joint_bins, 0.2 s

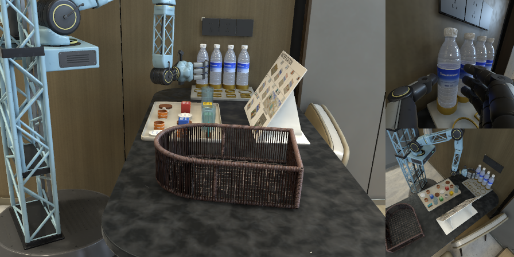R joints -9 63 -6 123 -14 -98 94, 778 122 124, 94 35 1, 35 -94 0, 58, tips 0 -42 176, 30 40 178, 0 39 178, -30 39 178. Torso joints 509. Base. Camera -353 -1631 523, 50 80 -33, 85 -53 2

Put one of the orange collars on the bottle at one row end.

124 111 117 154 128 141 123 83 128 128 128 128 125 128 128 126 128 128 126 128 128 128 128 128
